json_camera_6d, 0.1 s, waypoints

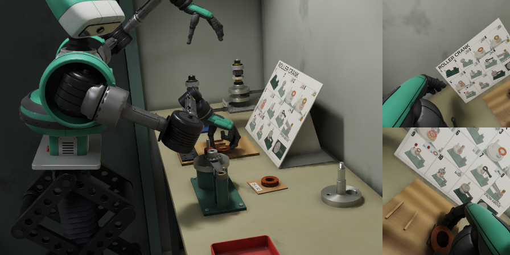R 116 66 1733, 10 94 32, 98 -14 12, 48, tips 15 10 124, 23 72 125, 6 73 125, -10 41 59, -21 40 54. L 50 -320 1791, 9 95 31, -99 13 -11, 96, tips 15 12 123, 21 -106 124, 4 -106 125, -13 -107 122, -28 -104 102. Base. Camera 660, -8 -94 -32
{"right": {"position": [0.116, 0.066, 1.733], "rotation": [-0.155, -0.308, 0.939, 0.983, -0.143, 0.116], "gripper": 0.048, "thumb": [0.015, 0.010, 0.124], "index": [0.023, 0.072, 0.125], "middle": [0.006, 0.073, 0.125], "ring": [-0.010, 0.041, 0.059], "little": [-0.021, 0.040, 0.054]}, "left": {"position": [0.050, -0.320, 1.791], "rotation": [0.147, 0.298, -0.943, -0.985, 0.129, -0.113], "gripper": 0.096, "thumb": [0.015, 0.012, 0.123], "index": [0.021, -0.106, 0.124], "middle": [0.004, -0.106, 0.125], "ring": [-0.013, -0.107, 0.122], "little": [-0.028, -0.104, 0.102]}, "base": [0.000, 0.000, 0.000]}

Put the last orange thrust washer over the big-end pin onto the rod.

{"right": {"position": [0.107, 0.038, 1.685], "rotation": [-0.271, -0.290, 0.918, 0.958, -0.178, 0.227], "gripper": 0.033, "thumb": [0.015, 0.019, 0.124], "index": [0.023, 0.068, 0.125], "middle": [0.006, 0.068, 0.124], "ring": [-0.010, 0.041, 0.058], "little": [-0.021, 0.040, 0.052]}, "left": {"position": [0.049, -0.321, 1.791], "rotation": [0.159, 0.305, -0.939, -0.984, 0.128, -0.125], "gripper": 0.096, "thumb": [0.015, 0.012, 0.123], "index": [0.021, -0.106, 0.124], "middle": [0.004, -0.106, 0.125], "ring": [-0.013, -0.107, 0.122], "little": [-0.028, -0.104, 0.102]}, "base": [0.000, 0.000, 0.000]}
